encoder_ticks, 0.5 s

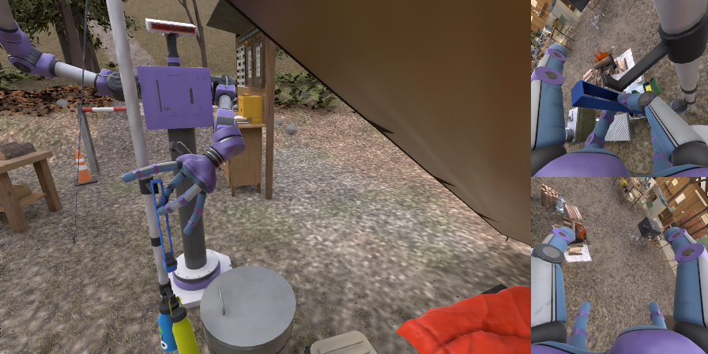R joints 40 109 107 -146 105 -70, 466 -697 1536, 62 -63 -47, -73 -68 -4, 195, tips 0 -110 179, 109 0 179, 0 109 179, -109 0 179. L joints 57 -12 40 68 -83 47, 835 -102 1027, 29 -79 -54, -94 -33 -2, 3, tips 0 9 178, 121 0 175, 0 -13 179, -115 0 177. Camera 1481 -53 1345, -87 34 -36, 36 93 1
2507,3287,3271,385,3245,1247,195,0,-110,179,109,0,179,0,109,179,-109,0,179,2702,1907,2504,2821,1101,2577,3,0,9,178,121,0,175,0,-13,179,-115,0,177

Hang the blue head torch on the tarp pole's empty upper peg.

2508,3287,3271,384,3246,1247,195,0,-110,179,109,0,179,0,109,179,-109,0,179,2686,1902,2525,2817,1101,2569,0,0,-2,172,120,0,176,0,5,168,-115,0,177
